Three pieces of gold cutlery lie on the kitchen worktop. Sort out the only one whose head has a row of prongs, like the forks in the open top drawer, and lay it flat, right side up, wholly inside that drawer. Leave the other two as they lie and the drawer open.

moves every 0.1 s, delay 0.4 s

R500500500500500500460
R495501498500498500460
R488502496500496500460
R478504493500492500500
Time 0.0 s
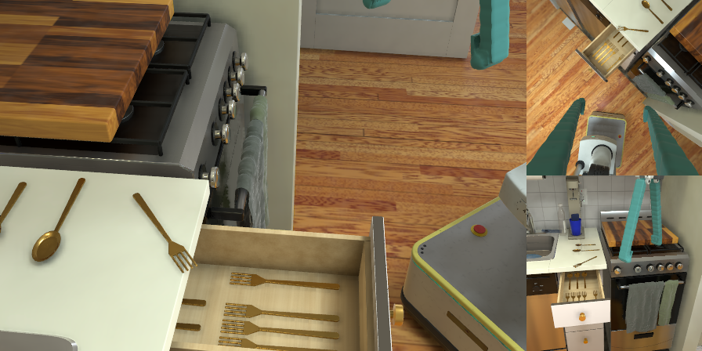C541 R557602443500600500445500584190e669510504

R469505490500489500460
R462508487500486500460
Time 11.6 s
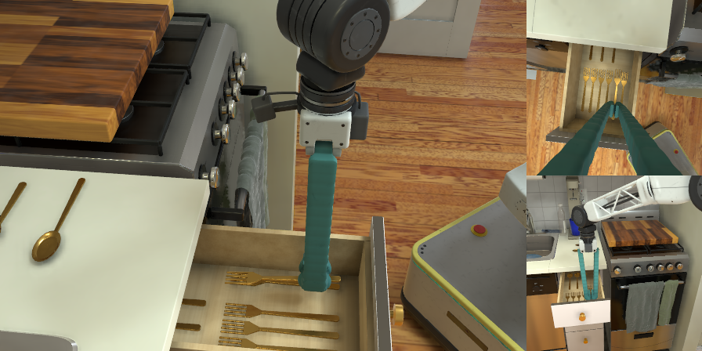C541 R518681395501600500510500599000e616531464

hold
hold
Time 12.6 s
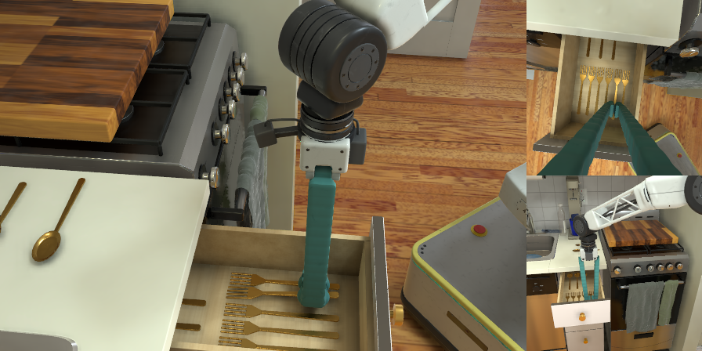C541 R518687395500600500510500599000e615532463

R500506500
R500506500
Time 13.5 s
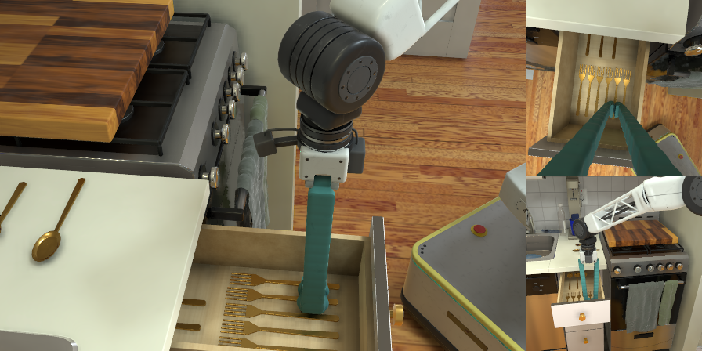C541 R518691395500600500510500599000e614533462

R500500500500500500510
R500500500500500500503
hold
R500499500
R500494500
R500485500
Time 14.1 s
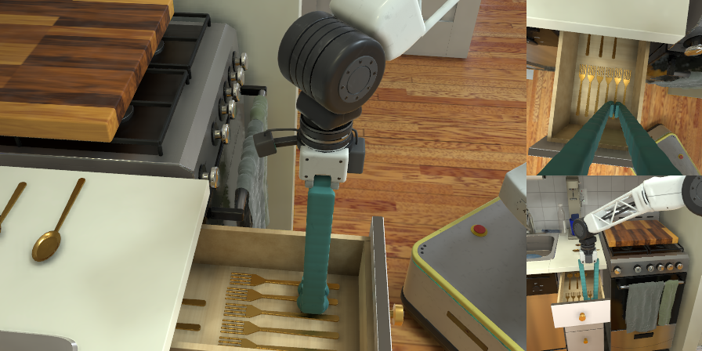C541 R518691395500600500510500599000e614533462

R500474500
R500463500
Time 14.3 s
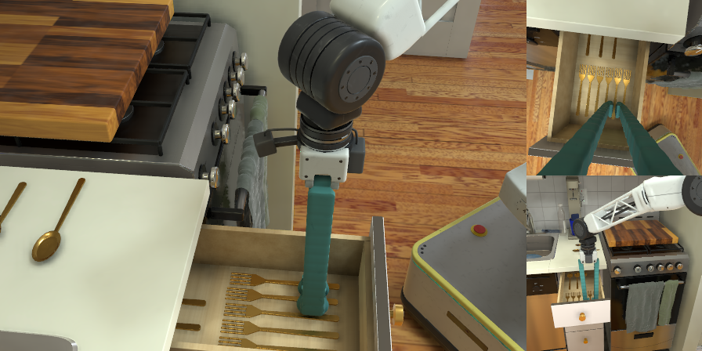C541 R518690395500600500510500599015e614533462

R500453500500500500540
R501446500500500500540
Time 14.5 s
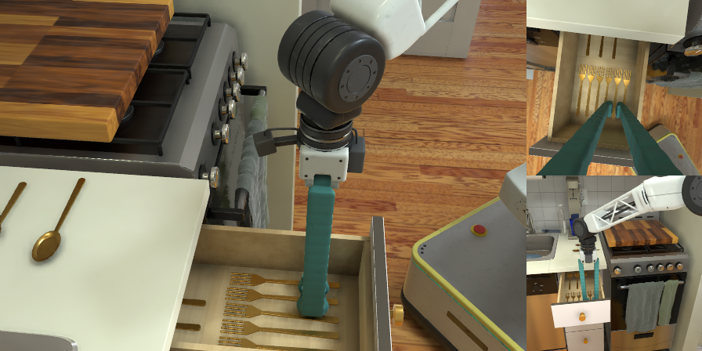C541 R518689395500600500510500599008e615532463

R501444500500500500540
R500445500500500500540
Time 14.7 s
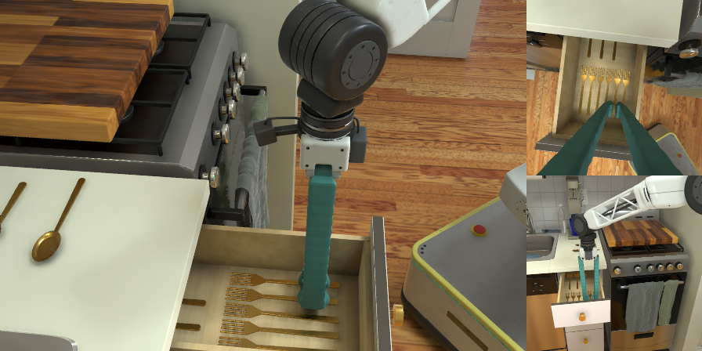C541 R518683395500600500510500599008e617531464

R499450500501500499540
R500457500501500499533
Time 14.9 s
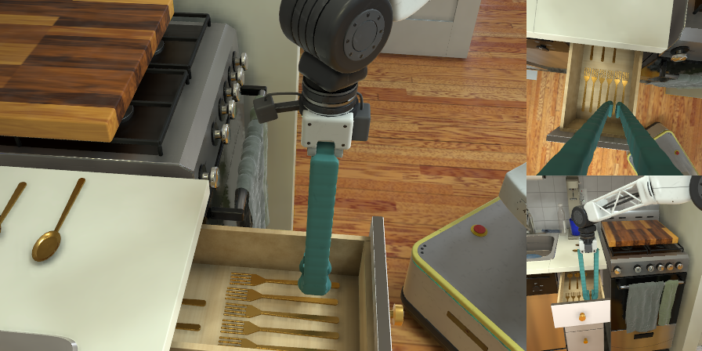C541 R518672395500600500510500599009e620529466

R500470500
R500480501500500500500
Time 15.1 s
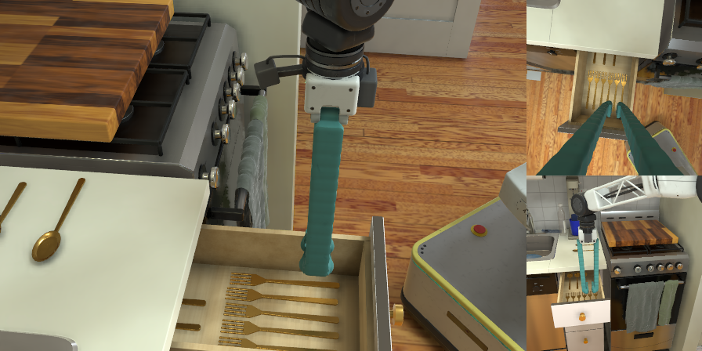C541 R518660395499600499510501599023e622528468

R499491500
R500496500
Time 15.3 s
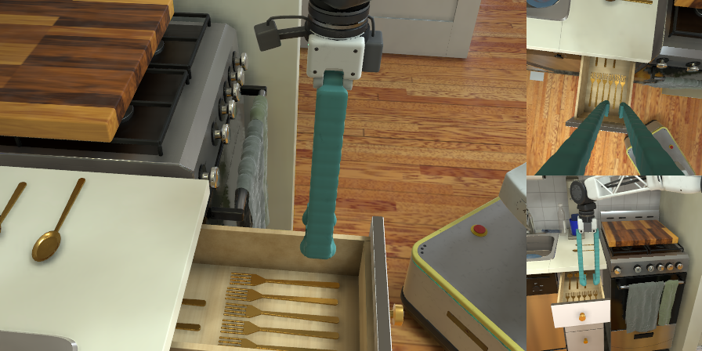C541 R518649395500600500510500599040e623527468

hold
hold
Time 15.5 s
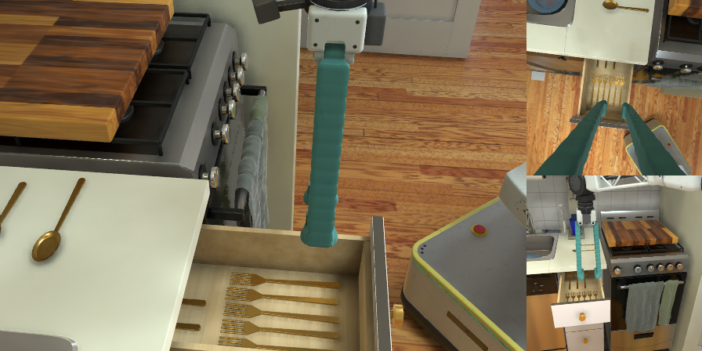C541 R518643395500600500510500599058e623527469

hold
hold
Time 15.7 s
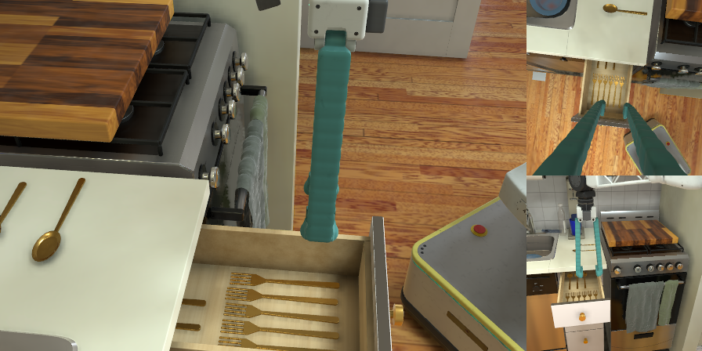C541 R518642395500600500510500599060e623527469

hold
hold
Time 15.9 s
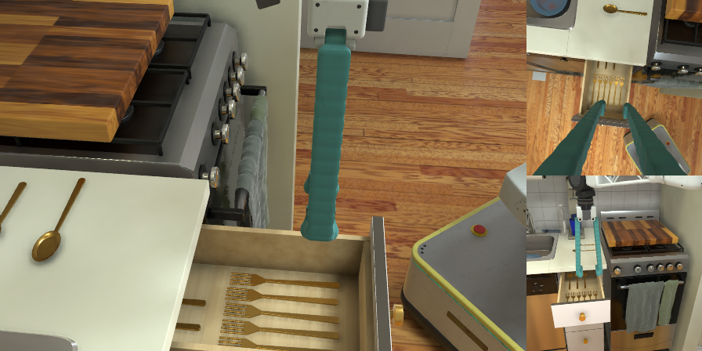C541 R518642395500600500510500599060e623527468

hold
hold
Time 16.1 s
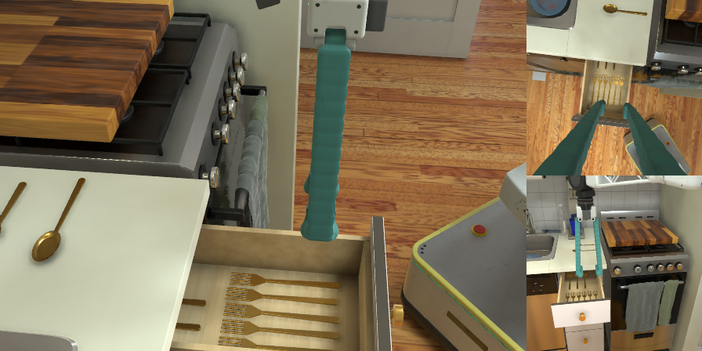C541 R518642395500600500510500599060e623527468

hold
hold
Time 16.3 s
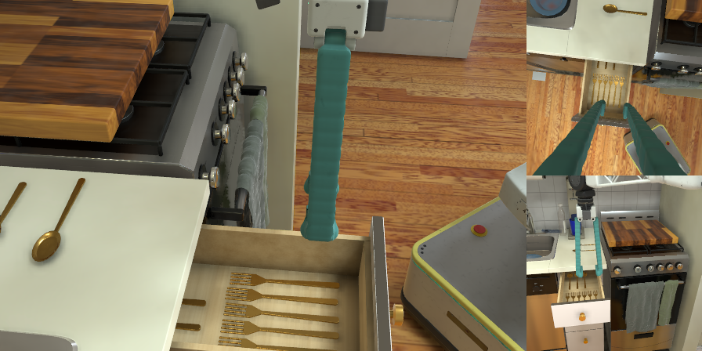C541 R518642395500600500510500599060e623527468

R500500500
hold
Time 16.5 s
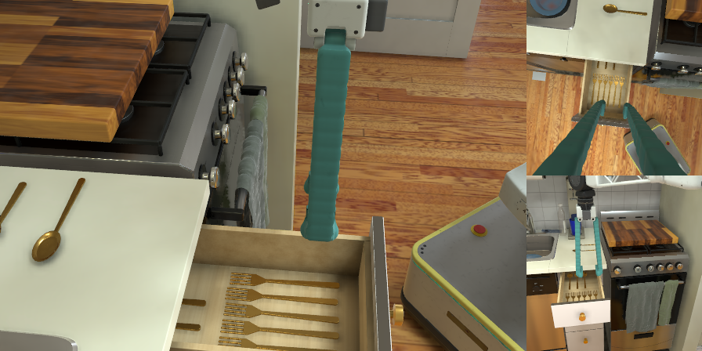C541 R518642395500600500510500599060e623527468

done
